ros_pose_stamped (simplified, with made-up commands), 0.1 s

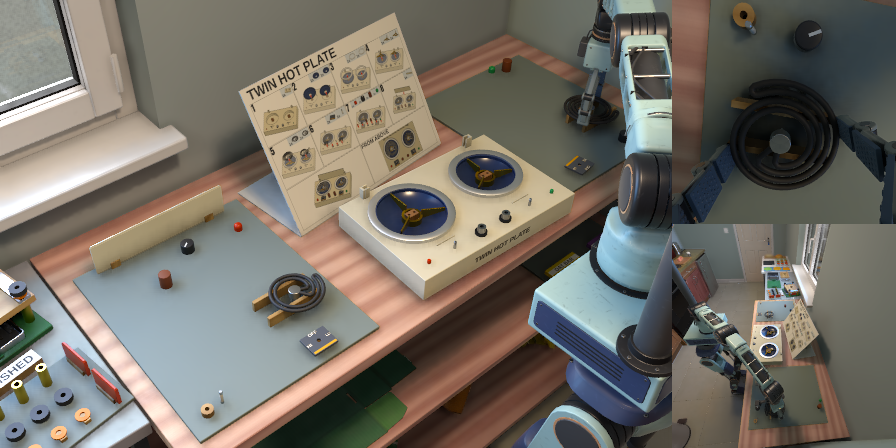R 487 -532 41, 0 0 -100, -41 91 0, 115. Base. Camera -357 913 1085, 58 -47 -67, -64 -77 -1
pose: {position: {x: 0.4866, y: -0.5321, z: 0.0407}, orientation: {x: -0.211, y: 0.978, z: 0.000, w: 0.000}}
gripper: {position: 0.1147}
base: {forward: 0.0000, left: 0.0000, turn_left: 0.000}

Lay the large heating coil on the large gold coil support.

pose: {position: {x: 0.4866, y: -0.5321, z: 0.0467}, orientation: {x: -0.211, y: 0.977, z: 0.000, w: 0.000}}
gripper: {position: 0.1054}
